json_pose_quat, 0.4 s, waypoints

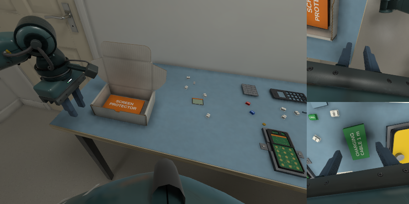R 348 -642 58, 1 0 -100, -14 -99 0, 79. L 377 254 140, -1 1 -100, -99 17 1, 28. Base. Head 4 46. Camera 109 6 460, 69 5 -72, 7 -100 0
{"right": {"position": [0.348, -0.642, 0.058], "rotation": [0.001, -0.997, 0.072, -0.006], "gripper": 0.079}, "left": {"position": [0.377, 0.254, 0.140], "rotation": [0.000, -0.644, 0.765, 0.006], "gripper": 0.028}, "base": [0.000, 0.000, 0.000], "head": [0.072, 0.802]}

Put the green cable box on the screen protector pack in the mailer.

{"right": {"position": [0.350, -0.640, 0.057], "rotation": [0.000, -0.998, 0.069, -0.007]}, "left": {"position": [0.377, 0.254, 0.139]}}
